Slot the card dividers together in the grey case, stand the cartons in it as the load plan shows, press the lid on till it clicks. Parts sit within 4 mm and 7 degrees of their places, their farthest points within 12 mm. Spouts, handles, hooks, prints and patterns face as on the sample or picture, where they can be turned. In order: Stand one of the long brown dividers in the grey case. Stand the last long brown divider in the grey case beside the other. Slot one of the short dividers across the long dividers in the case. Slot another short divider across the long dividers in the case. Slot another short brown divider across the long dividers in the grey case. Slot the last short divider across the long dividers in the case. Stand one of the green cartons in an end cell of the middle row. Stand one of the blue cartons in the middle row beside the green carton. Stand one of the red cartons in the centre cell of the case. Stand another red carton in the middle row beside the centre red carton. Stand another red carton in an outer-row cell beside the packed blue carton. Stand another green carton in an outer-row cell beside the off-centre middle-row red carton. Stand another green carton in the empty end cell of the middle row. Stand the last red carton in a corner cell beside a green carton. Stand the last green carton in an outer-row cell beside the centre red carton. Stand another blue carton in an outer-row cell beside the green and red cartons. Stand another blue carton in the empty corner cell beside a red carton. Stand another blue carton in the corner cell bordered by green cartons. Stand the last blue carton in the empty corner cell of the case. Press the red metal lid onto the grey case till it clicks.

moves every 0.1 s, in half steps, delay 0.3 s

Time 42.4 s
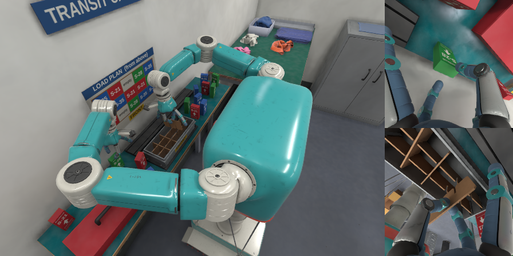C547 R474657408515599492547500589000t500494622i581500620m500505622r424500622e514597465 L414660364486597482581501441033t500523624i596500608m500477623r410500614e435605303

R503526502
R501520506501500506500
R499506502503500510500
R504504498509500519500
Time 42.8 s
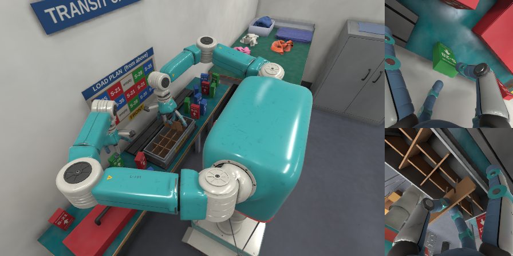C547 R474661408514599492547501589000t500494622i577500621m500505622r425500622e515599466 L414660364486597482581501441033t500523624i596500608m500477623r410500614e435605303

R512508494514500525500
R512518494512500518500
R509528494
R504542498
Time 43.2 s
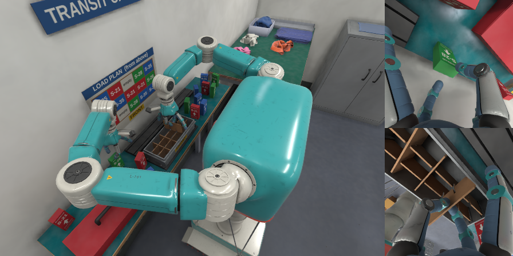C547 R475663408500600499546501589000t500494622i576500622m500505622r425500622e516597467 L414660364486597482581501441033t500523624i596500608m500477623r410500614e435605303

R503550500e493524495
R503546500
R500534500
R500518500
